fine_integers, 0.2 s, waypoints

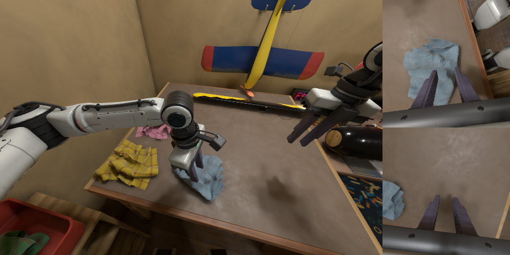R 421 -352 972, 2 8 -100, -26 -96 -8, 30. L 351 -19 888, -4 -18 -98, -92 39 -4, 40. Base. Head 0 45. Camera 151 0 1301, 71 0 -71, 0 -100 0
42118,-35244,97239,-30302,4075,-184,3014,35131,-1939,88834,16576,-25079,1970,4035,0,0,0,24,7857

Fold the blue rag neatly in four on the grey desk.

42105,-35252,97255,-30306,4076,-183,3014,38291,823,90967,17311,-24546,1614,4435,0,7,3,48,7855
